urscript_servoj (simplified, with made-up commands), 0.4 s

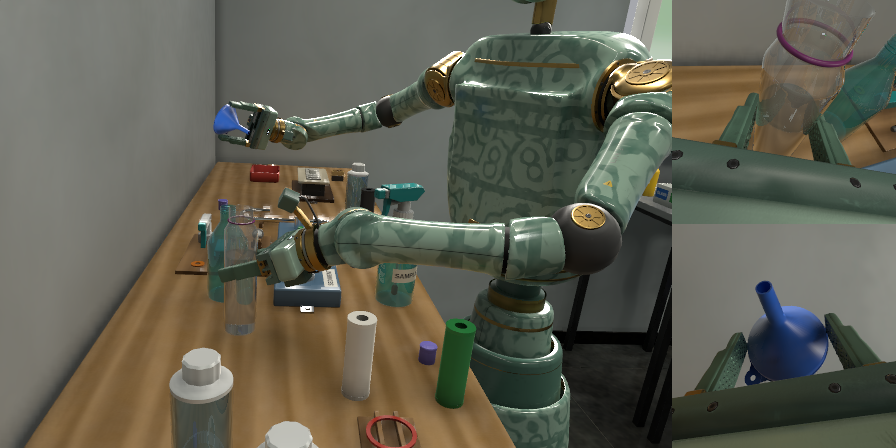R joints -24 67 20 90 -139 -34 -60, 508 -563 251, 97 17 18, -22 26 94, 81. L joints 61 23 -67 73 -128 22 -7, 671 25 106, 65 -65 -39, -70 -71 1, 49. Torso joints 317. Base. Camera 900 742 427, -46 -83 -31, -88 47 7
right: servoj([-0.4173, 1.1772, 0.3543, 1.5719, -2.4331, -0.5912, -1.0528])
right: rq_move(66)
left: servoj([1.0615, 0.4098, -1.1715, 1.2785, -2.2273, 0.3817, -0.1230])
left: rq_move(140)
set_torso([0.317])
set_base([0.000, 0.000, 0.0000])

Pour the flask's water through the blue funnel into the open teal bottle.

right: servoj([0.1206, 1.2972, -0.1636, 1.3929, -2.5893, -0.9330, -1.2402])
right: rq_move(70)
left: servoj([1.0622, 0.4082, -1.1732, 1.2757, -2.2242, 0.3808, -0.1245])
left: rq_move(147)
set_base([0.000, 0.000, -0.0002])
